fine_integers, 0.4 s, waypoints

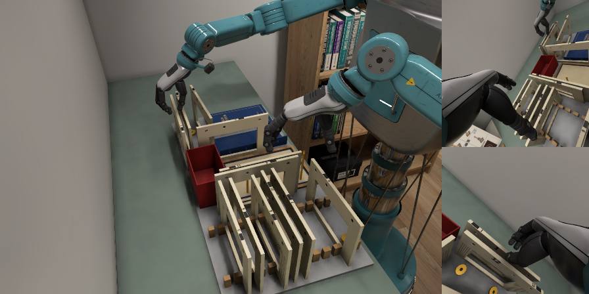R 676 -207 175, 0 0 -100, 100 -1 0, 16, tips 15 31 125, 24 62 125, 6 63 125. L 484 230 311, 0 0 -100, -90 43 0, 96, tips 15 12 123, 24 -105 124, 6 -106 125. Base. Camera 756 698 748, -18 -75 -64, -96 28 -5
67582,-20682,17482,-22255,-22130,39,1637,1508,3122,12454,2363,6247,12548,607,6271,12510,48353,23017,31076,16741,-26554,4,9600,1515,1204,12308,2403,-10537,12436,604,-10618,12530,0,0,0

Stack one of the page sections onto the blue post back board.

68109,-20715,16775,-22299,-22164,-44,1727,1480,3039,12483,2381,6249,12552,605,6292,12519,48338,23028,31090,16741,-26554,3,9600,1515,1193,12311,2365,-10554,12429,610,-10619,12530,1,-3,0
